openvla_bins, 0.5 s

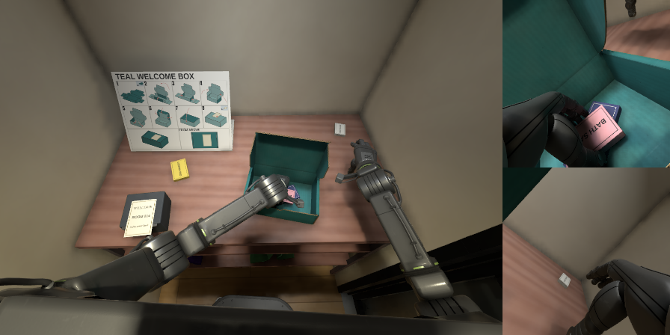R 342 -32 722, 12 10 99, 19 -98 8, 81, tips 12 -10 103, 18 89 104, 3 89 106, -10 90 102, -23 85 87. L 109 94 736, 10 60 79, -30 78 -56, 51, tips 13 -9 105, 17 -77 107, 3 -69 105, -10 -70 102, -22 -68 93. Base. Head 3 54. Camera 1504, 0 -58 -81

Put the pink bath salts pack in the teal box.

154 58 183 144 143 144 255 128 128 128 128 128 128 128 128 128 128 128 128 128 128 128 128 128 127 128 128 128 190 128 138 128 128 124 128 128 119 128 128 122 128 128 124 127 128 128 128 128 128
